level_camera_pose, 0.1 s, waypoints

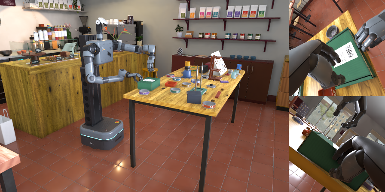R -42 568 2166, 60 76 -24, 71 -64 -28, 22, tips 17 27 123, 25 66 125, 6 66 125, -14 66 121. L 66 446 2187, 16 98 15, 22 -18 96, 35, tips 16 -20 123, 26 -70 125, 6 -73 125, -15 -71 121. Base. Camera 615, 0 32 95, 100 0 0
R490642792560576476571436472022t500500500i500500500m500500500r500500500 L516611797516598515522482596035t500500500i500500500m500500500r500500500 B500500500

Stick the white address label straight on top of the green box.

R493642789559577477572436473028t500495500i500505500m500506500r500505500 L521608799516598515521481596040t500502500i500495499m500498500r500497500
